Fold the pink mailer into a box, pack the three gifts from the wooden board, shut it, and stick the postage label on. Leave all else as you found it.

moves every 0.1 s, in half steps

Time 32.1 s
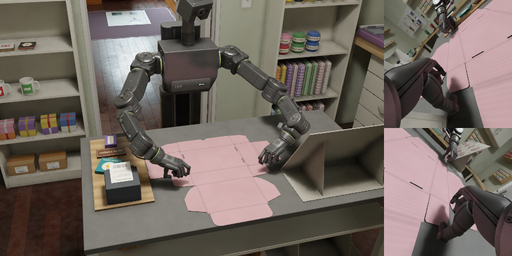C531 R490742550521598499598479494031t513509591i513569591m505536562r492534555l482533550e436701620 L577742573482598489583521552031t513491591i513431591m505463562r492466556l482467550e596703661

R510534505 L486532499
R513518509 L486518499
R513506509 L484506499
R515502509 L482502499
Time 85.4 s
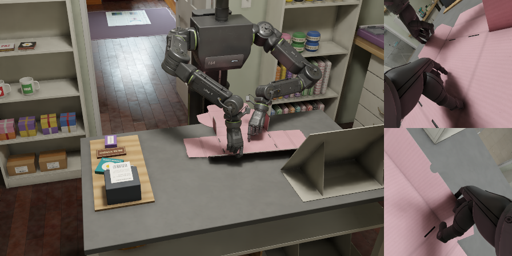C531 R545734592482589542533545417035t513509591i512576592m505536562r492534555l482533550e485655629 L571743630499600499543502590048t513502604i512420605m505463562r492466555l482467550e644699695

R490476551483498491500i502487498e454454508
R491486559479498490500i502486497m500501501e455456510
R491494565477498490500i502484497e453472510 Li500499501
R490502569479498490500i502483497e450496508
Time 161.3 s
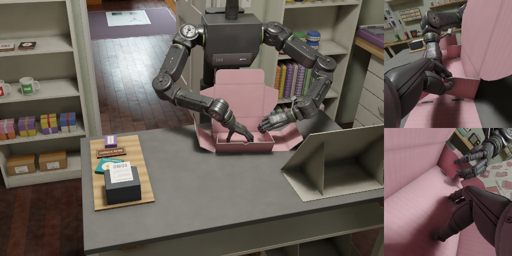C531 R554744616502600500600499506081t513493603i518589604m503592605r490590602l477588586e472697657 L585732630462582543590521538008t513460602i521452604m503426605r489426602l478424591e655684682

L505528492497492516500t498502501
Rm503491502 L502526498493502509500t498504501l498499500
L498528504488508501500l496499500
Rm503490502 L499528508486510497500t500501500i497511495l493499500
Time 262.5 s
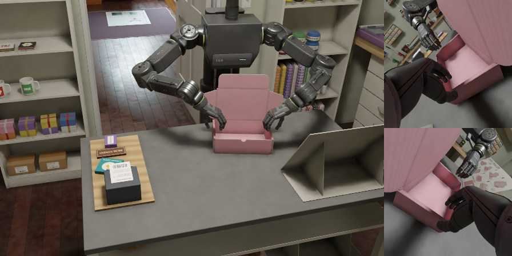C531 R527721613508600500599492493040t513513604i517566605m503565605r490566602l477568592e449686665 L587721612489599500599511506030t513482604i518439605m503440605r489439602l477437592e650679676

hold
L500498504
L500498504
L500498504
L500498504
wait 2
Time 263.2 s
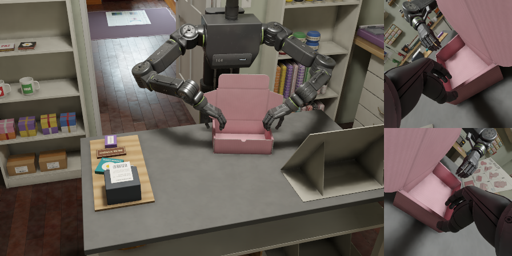C531 R527721613508600500599492493040t513513604i517566605m503565605r490566602l477568592e449686665 L587721612489599500599510506030t513482604i518439605m503440605r489439602l477437592e651679676

R500514504t500504500i500497500m500497500r500497500l500497500 L500512504498500500500t500498500i500502500m500502500r500502500l500502500
R500528504500502498500t500505500i500495500m500496500r500495500l500495500 L500528504t500497500i500501500m500501500
R500538504498502496500t500505500m500496500r500495500l500495500 L498538504t500499500m500502500
R500540504t500505500i500495500m500496500r500495500l500495500 L498540502t500498500i500501500e492514499
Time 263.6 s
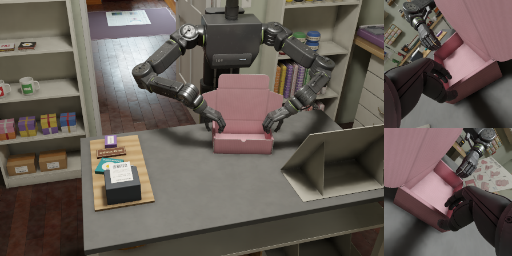C531 R527726613509600499599491492031t513517604i517561605m503561605r490561602l477563592e449688666 L587726613489599499599511506027t513480604i518440605m503441605r489441602l477439592e651681677

R500542504i500499500m500499500r500497500 L498542502t501492499i500504500m500503500e492512499
R500538504500502498500t500501500i500499500m500499500 L500538502498500500500t500499500i499500500m500501500
R500526504t500503499i500499500 L500526504t500502500i500500501m500499500
R500512504500500498500t500508498i500495499m500498500 Lt499504501i500499500
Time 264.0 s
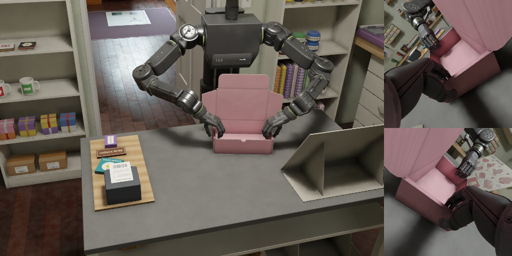C531 R527732613510599499599490492026t513521604i517559605m503560605r490559602l476561592e449690668 L587732613489599499599511506024t513479604i518441605m503442605r489441602l477439592e650683677

Rt500501500i500499500m500500501 Lm500499500
Rt500505499i500498500m500499500
Rt499496501i500502501 L500500502
Rt500499501i500499501m500497500r500497500l500497500 Lt500497500i500502500m500503500r500502500l500503500
Rt500501501i500496500m500495500r500495500l500495500 Lt500494500i500504500m500505500r500505500l500505500
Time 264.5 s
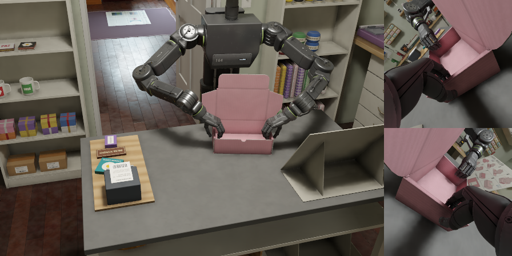C531 R527732613511599499599489492023t513522604i517557606m503558605r490558602l476559592e449691668 L587732613489599499599511506023t512479605i518443605m503443605r489442602l477441592e650683677

Ri500494499r500495500l500495500 Lm500505500l500505500
Rt500504500i500494500m500495500r500495500l500495500 Lt500495500i500504500m500505500r500505500l500505500
Rt500504500i500495500m500495500r500495500l501495500 Lt500495500i500504500m500505500r500505500l500506500
Rt500504500i500496500m500495500r500495500l501495500 Lt500495500i500504500m500505500r500505500l500506500
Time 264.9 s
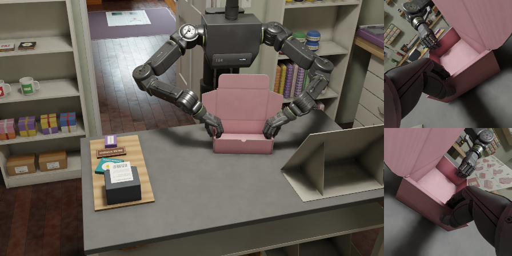C531 R527732613511599499599489492011t513527605i517550605m503551605r490551602l477553592e449691668 L587732613489599499599511506011t513472605i518448605m503449605r489448602l477447592e650683677

Rt500504500i500494500m500495500r500495500l500495500 Lt500495500i500504500m500505500r500505500l500506500
Rt500504500i500495500m500495500r500499500l500499500 Lt500500499i500504500m500505500r501500500l501500500
Rt500501500i500497500m500499500r500499499l500499500 Lt500500499i500504500m500500499r500499500
Rt500507498i500498499m500499499r500497499l501498500 Li500504500
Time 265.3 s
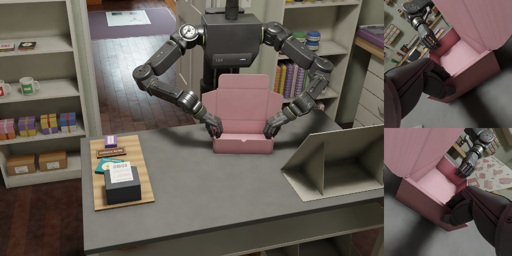C531 R527732613511599499599489492008t513528605i517548606m503549606r490550602l477551592e449691668 L587732613489599499599511506009t512472604i518452605m503450606r490449602l477448592e650683677

Rt501512495i500495497m500498498r500497499 Lt500499500i500501500m500503499r500501500l500502499
Rt501516494i500493497m500496498l500498499 Lt501493499i500503499m500505499l500502499
Ri500492497l500497499 Lt501488496i499505497m500506498r500502499
Ri499492497m500495498r500497499 Lt502485495i499507497m500506498r500503499
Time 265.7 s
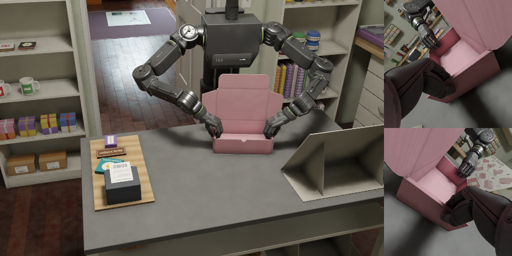C531 R527732613511599499599489492006t513530604i518547605m503549605r489550603l477551592e449691668 L587732613489599499599511506006t512470604i518453605m503451606r489449602l477448592e650683677

Rl501498499
Rl501498499 Lm501507497
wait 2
Rl500499500 Lt501486495
R498492502 L500492502
R498486502 L500484502
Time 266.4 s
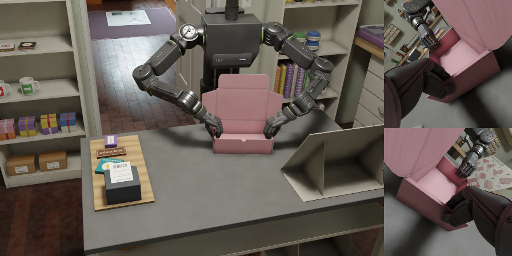C531 R527731613511599499599489492005t513530604i517547605m503549605r489550603l477551592e449691668 L587732613489599499599511506005t512470604i517453605m504452606r489450602l477448592e650683677

R500480502 L502478502
R502480500 L504478504
R512484495500494500500 L513484511500492500500
R525490486500486500500 L524492518500484500500
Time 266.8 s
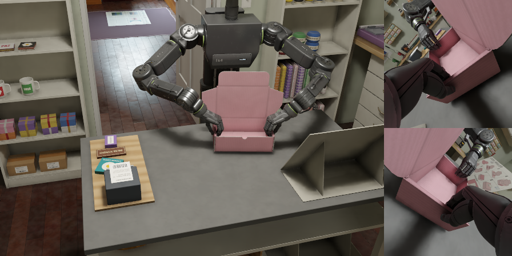C531 R528729613511599499599489494006t513530604i517547605m503549605r489550603l477551592e450690667 L588729613490599498599511508005t512470604i517453605m504452606r489450602l477448592e651682677

R535494481500480500500 L532496523500480500500
R537498481500480500500 L534498525500478500500
R525496488500486500500 L524498518
R512498495
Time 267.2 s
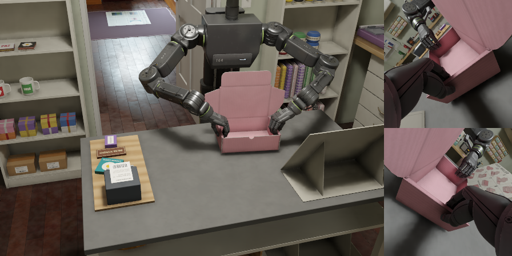C531 R533729609511599501599489505006t513530604i517547605m503549605r489550603l477551592e457691662 L593729617490599497598511518005t512470604i517453605m504452606r489450602l477448592e657681683

hold
hold
hold
B500499500
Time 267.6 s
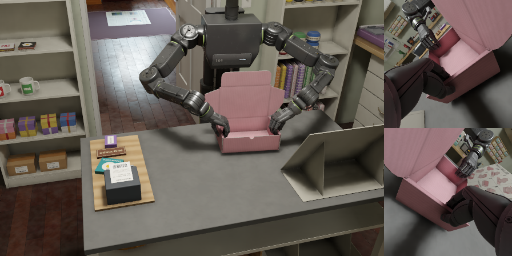C531 R533729609511599501599489506006t513530604i517547605m503549605r489550603l477551592e458691661 L593728617490599497598510519005t512470604i517453605m504452606r489450602l477448592e657681684

B502491503
B505476507
L494498500 B507462511
B508455513
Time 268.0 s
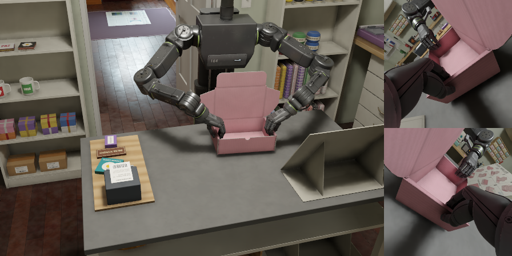C531 R526728605510599501599490508006t513530604i517547605m503549605r489550603l477551592e450691657 L585729614490599497597511521005t512470604i517453605m504452606r489450602l477448592e650681683

B509455512
B507464510
B504479506
hold
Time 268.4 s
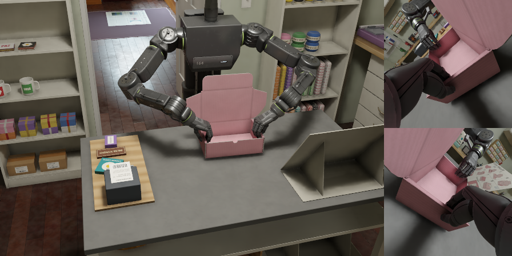C531 R515729600511599501599489510006t513530604i517547605m503549605r489550603l477551592e438691649 L574728610491600497597510523005t512470604i517453605m504452606r489450602l477448592e637681681

B500499500
hold
B501498501
Rt502514495r501496499l499498500 B501496501
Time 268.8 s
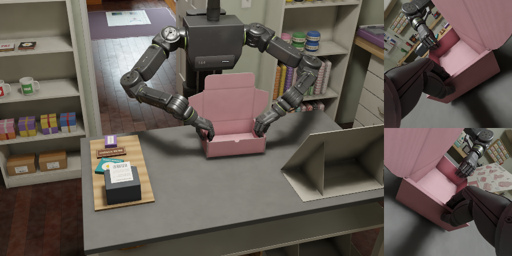C531 R516728601510599501599489511006t513530604i517547605m503549605r489550603l477551592e438691649 L575728611490599497597511523005t512470604i517453605m504452606r489450602l477448592e636681681

B501495502
Li500505498m500508496l500501500 B501494502
Rl500497499 B501494502
B501493502
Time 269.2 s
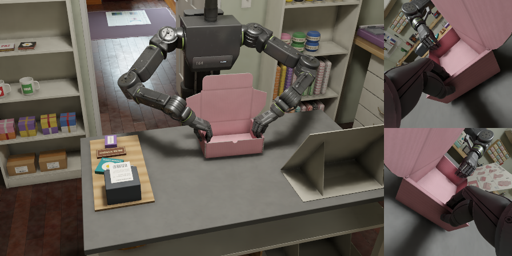C531 R514728600511599501599489511006t513530604i517547605m503548605r490549603l476551592e436691647 L573728610490599497597511524005t512470604i517453605m503452606r489450602l477448592e634681681

B501493502
B502492502
B502491502
B502490503
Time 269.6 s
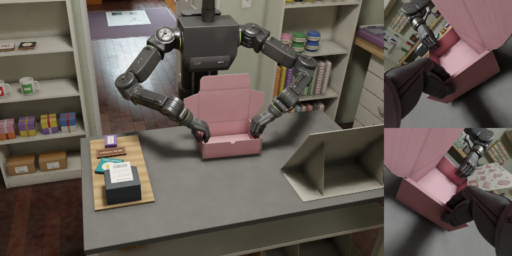C531 R512729598511599501599489512006t513530604i517547605m503548605r490549603l476551592e433691645 L571728609490599497596511524005t512470604i518453605m503452606r489450602l477448592e631681680

B502490503
B502490503
B502490503
B502490503
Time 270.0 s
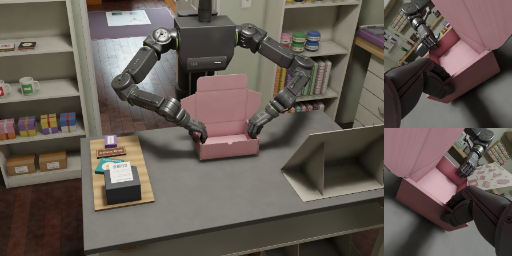C531 R509729596511599501599489513006t513530604i517547605m503548605r490549603l476551592e430691643 L568728608490599497596511525005t512470604i518453605m503452606r489450602l477448592e628681679

B502489503
B502489503
B502489503
Rl501498500 B502490503
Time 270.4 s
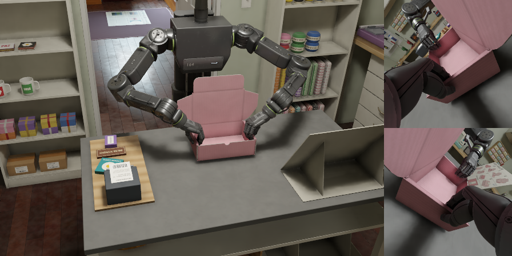C531 R506729594511599502598489514006t513530604i517547605m503548605r490549603l476551592e426691640 L564728607490599497596510526005t512470604i518453605m503452605r489450602l477448592e624681679

B502490503
B502490503
B501490503
B501491502
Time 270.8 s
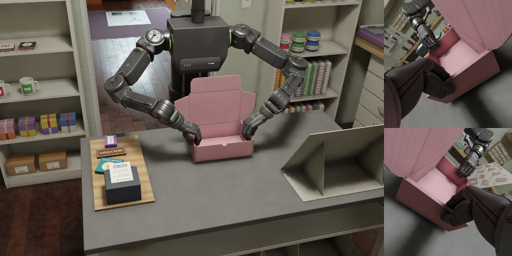C531 R503729593511599502598489515006t513530604i517547605m503548605r490549603l476551592e423691638 L561729606490599497596510527005t512470604i518453605m503452605r489450602l477448592e620681678

B502491502
B502492502
B501493503
B501493502
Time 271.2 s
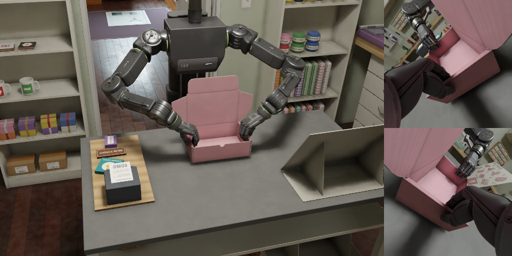C531 R501729591511599502598489515006t513530604i517547605m503548605r490549603l476551592e421691636 L559729605490599497595510528005t512470604i518453605m503452605r489450602l477448592e617681678

B501494502
Li500504499l501501500 B501495501
B501496501
B501496501
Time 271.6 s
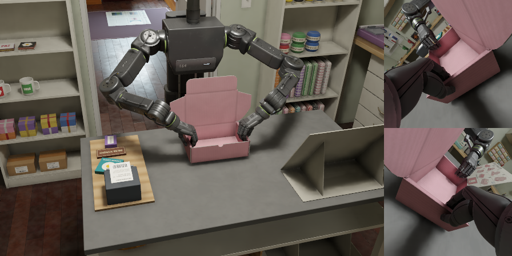C531 R499729591511599502598489516006t513530604i517547605m503548605r490549603l476551592e419691635 L558728604490599496595510528005t512470604i518452605m503452606r489450602l477448592e615681677

hold
B500498501
hold
hold
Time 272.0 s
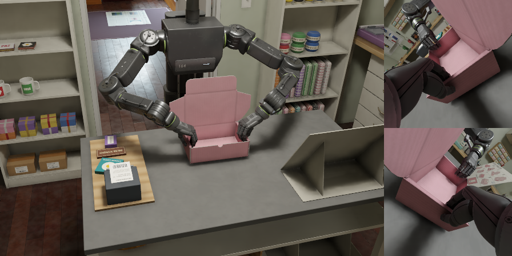C531 R499728590511599502598489516006t513530604i517547605m503548605r490549603l476551592e418691634 L557728604490599496595510528005t512470604i518452605m503452606r489450602l477448592e615681677

hold
hold
R500498502500500500500
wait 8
Rr500496498l501497499
R500498502500500500500 Ll499501500
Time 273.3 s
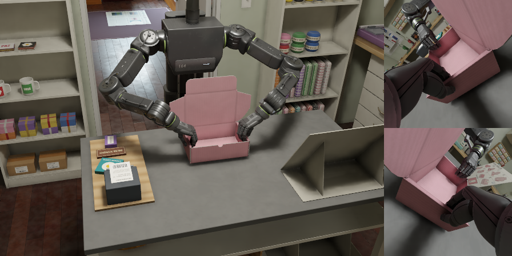C531 R499728590510599502598489516006t513530604i517547605m503548605r489549602l477550592e418691634 L557728604490599496595511528005t512470604i518452605m503452606r489450602l477448592e615681677

hold
hold
Ll500502499
hold
hold
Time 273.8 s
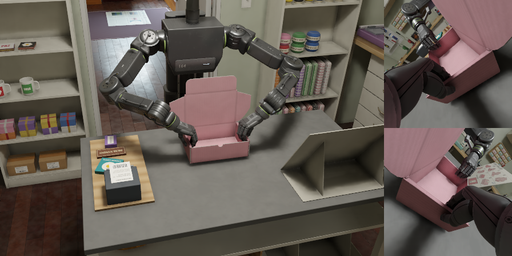C531 R499728590510599502598490517006t513529604i517547605m503548605r489549602l477550592e419691634 L557728604490599496595510528005t512470604i518453605m503452605r489450602l476449591e615681677

hold
R500498502500500500500
hold
hold
Rt502514495m501497499r501498499l500498500
hold
hold
hold
Lm501509496l501501500
hold
hold
R500498502500500500500
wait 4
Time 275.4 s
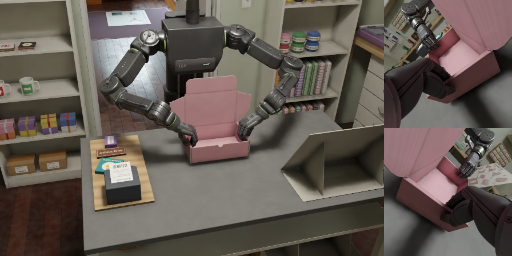C531 R499728590510599502598490517006t513529604i517547605m504548605r490549602l477550592e419691634 L557728604490599496595510528005t512470604i518453605m504452605r489450602l477449592e615681677

R498506502 L500506502
R498514504500502500500 L502514502
R498520504500504500500 L502518504
R498518502 L502518504502498500500
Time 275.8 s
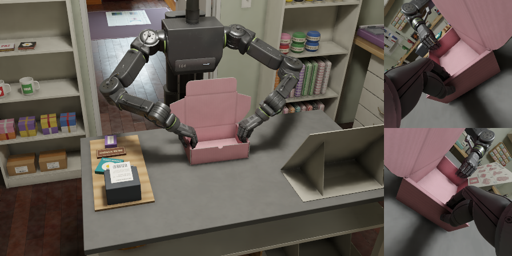C531 R499731591510599502598490516006t513529604i517547605m504548605r490549602l477550592e419692634 L558731604490599496595511528005t512470604i518453605m504452606r489450602l477449592e614682677

R498512502r500499500l500497499 L502512504
hold
L502502502
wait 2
Rt502511497i500495498m500497499r500498499l501497499 Lt501489496i500503499m500507496l500501500
Rt501504499i500498499m500499499r500499500l500499500 Lt500496499i500501500m500502499r500501500l500501500
Rt500499500i500501500m500501500r500501500l500501500 Lt500501500i500499500m500499500r500499500l500499500
Rt500499500i500501500m500501500r500502500l500501500 Lt500501500i500499500m500499500r500498500
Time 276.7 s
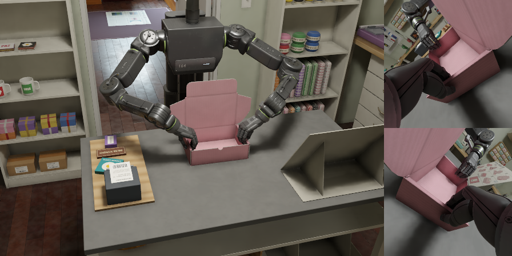C531 R499732591510599501598490516007t513529604i517548605m504549605r490550603l476551592e419692635 L558732604490599497595510529007t512471604i518452605m504451606r489450602l477448592e614683677

Rt500498500i500502500m500502500r500502500l500502500 Lt500502500i500498500m500498500r500498500l500498500
Rt500497500i500502500m500502500r500503500l500502500 Lt500503500i500498500m500498500r500497500l500497500
Rt500494500i500507500m500506500r500505500l500505500 Lt500506500i500494500m500493500r500495500l499494500
Rt500489500i500512500m500511500r500509500l500508500 Lt500511500i500489500m500488499r500491500l500491500
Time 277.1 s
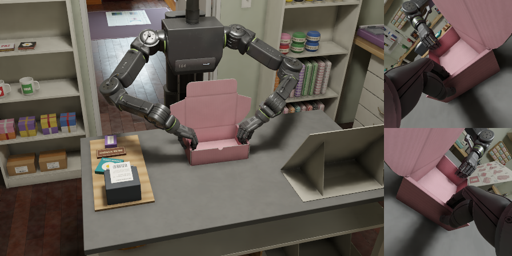C531 R499732591510599502598490516014t513525604i517551605m504552605r490554603l476554592e419692635 L558732604490599497595510529014t512474604i518449605m503448606r489446602l477444592e614683677

R500498502t500490500i500512500m500512500r500509500l500509500 Lt500511500i500488500m500488499r500490500l500490500
Rm500508500r500508500l500509499 Lm500493500
hold
hold
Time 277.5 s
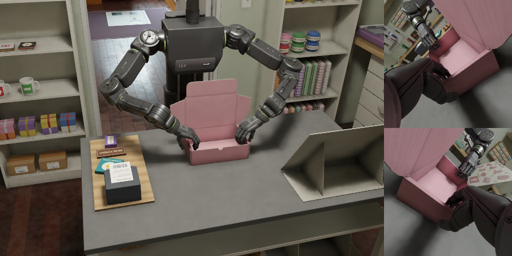C531 R499732591510599502598490516035t513516604i517563605m504563605r490564603l477565592e419692635 L558732604490599497595510529035t512485604i518437605m503436605r489436602l477435592e614683677

Rt500499500
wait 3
R500494502 L498494502
R500476502 L498474502
R500452502 L500452502
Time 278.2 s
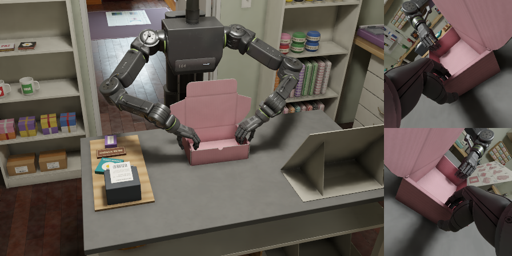C531 R499731591510599502598490516036t513515604i517563605m504564605r490564603l477566591e419692635 L558731604490599497595510529036t512485604i518437605m503436606r489436602l477434592e614683677

R498436502 L500436502
R496432500500502500500 L504430504498500502500
R479442488500508504500 L529434510497494508500
R462454473498514506500 L560440517493486517500
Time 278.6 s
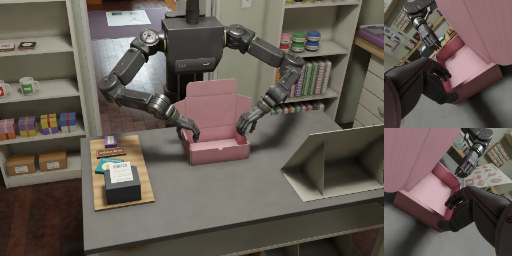C531 R498720590510600501599490514036t513515604i517563605m504564605r490564603l477566591e417688633 L559720604489599496595512530036t512485604i518437605m503436606r489436602l477434592e617679678

R451464464499518510500e479456494 L582444521492480523500e544484569
R447466460499520510500e477452494 L590446525490480525500
R444468458499522512500e482456495 L592446525490480525500
R445470460499520510500e486460495 L586450523490480523500
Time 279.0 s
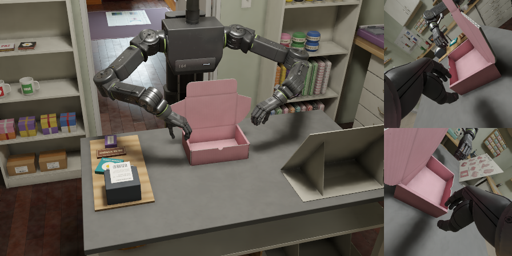C531 R489714583504600500600496503036t513515604i517563605m504564605r490564603l477566591e413681633 L574710608476596489588527540036t512485604i518437605m503436606r489436602l477434592e624676691

R462478471499514508500 L559464515493486517500
R479488486 L529482510
hold
hold
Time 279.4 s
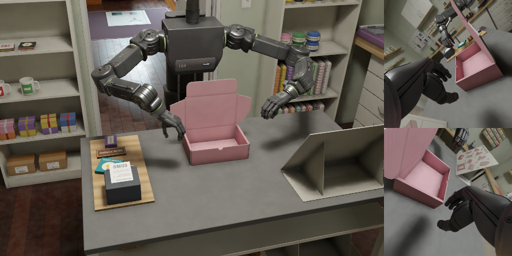C531 R484712579500600500600500496036t513515604i517563605m504564605r490564603l477566591e412677633 L581706609470594484583534544036t512485604i518437605m503436606r489436602l477434592e627675697

hold
Ri500501500
Rt500494501i500508500m500503500
Rt500479500i500524497m500516499r500508500l500503500
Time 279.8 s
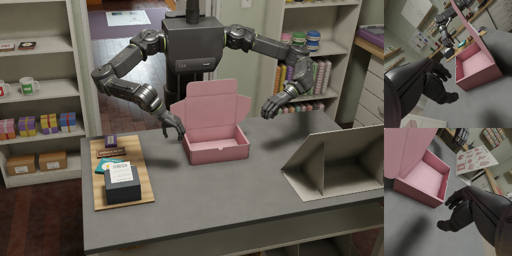C531 R484712579500600500600500496042t513512605i517568605m504565606r490564603l477566591e412677633 L581706609470594484583534544036t512485604i518437605m503436606r489436602l477434592e627675697

Rt500465493i500535491m500530495r500520498l499513497
Rt499462486i500533488m500536490r500537490l498528489
Rt498473485i500525487m500531487r500536487l497531484
Rt500486489r500525488l499526482
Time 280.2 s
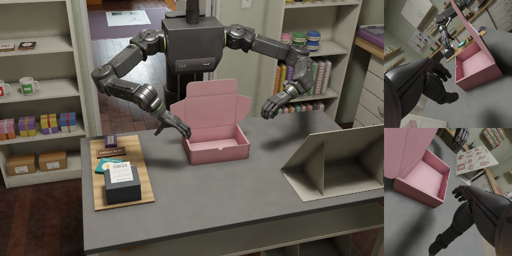C531 R484712579500600500600500496081t511472593i517607593m503605595r489603593l474596579e412677633 L581706609470594484583534544036t512485604i518437605m503436606r489436602l477434592e627675697

Rm500509493r500512493
Rm500504497r500505496l500506493
R492500503t501502502i500496503m500497503r500497502l502496504
R454500496500502500500t500504504i500494504r500495504
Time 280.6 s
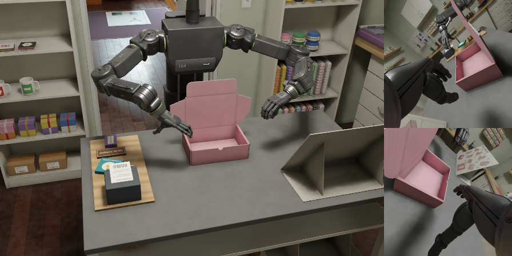C531 R483712579500600500600500496081t513470590i517608592m503609593r489608590l475602573e412677633 L581706609470594484583534544036t512485604i518437605m503436606r489436602l477434592e627675697

R409502489500504500500t500505504i500494504m500495504r500496504l501496504
R376502484500506498500t500504503i500495504m500495504r500496504l501498502e447484534 L498498502
R366504483500506498500m500495503r500496503l500499501e445474537
R364504483500508498500t500501501r500497502
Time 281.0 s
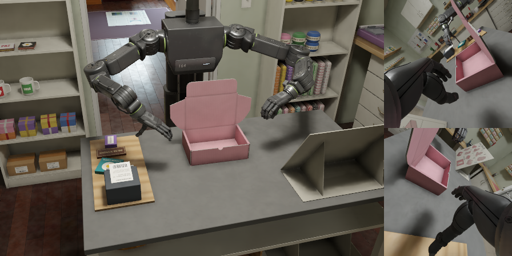C531 R463713576501600499600499493081t513475594i517602596m503603597r490603594l476599577e403675638 L581706609470594484583534544036t512485604i518437605m503436606r489436602l477434592e627675697

R366504483t500502502
R366504483502506500500m500501500e470480525
R366504483502506500500t500502501i500497502m500499501e477478518
R366508483500508500500t500501500i500499500m500500501e481474514
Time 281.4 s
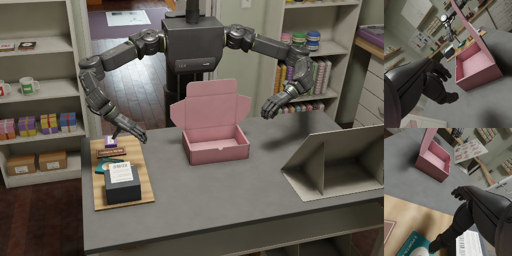C531 R440714573502600500599498489081t513477596i517600597m503602598r490602595l476599577e397671644 L581706609470594484583534544036t512485604i518437605m503436606r489436602l477434592e627675697

R372520484
R399552488500506502500
R431578494500506502500
R466568497
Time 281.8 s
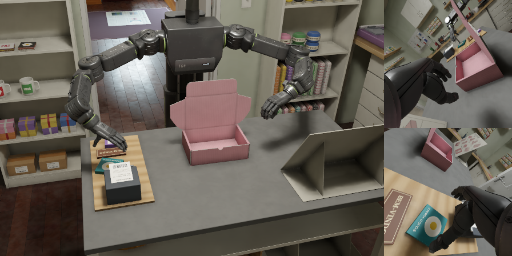C531 R423723571503600500599498486081t512478596i517601597m503602598r490602595l476599577e396671645 L581706609470594484583534544036t512485604i518437605m503436606r489436602l477434592e627675697

hold
R498510502
hold
hold
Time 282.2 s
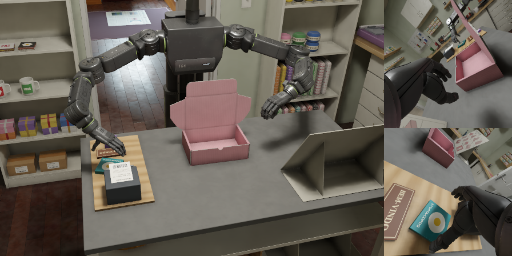C531 R422726571502600500599498485081t512478596i517601597m503602598r490602595l476599577e396673645 L581706609470594484583534544036t512485604i518437605m503436606r489436602l477434592e627675697

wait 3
R502498502
hold
hold
R500522500
R500544500
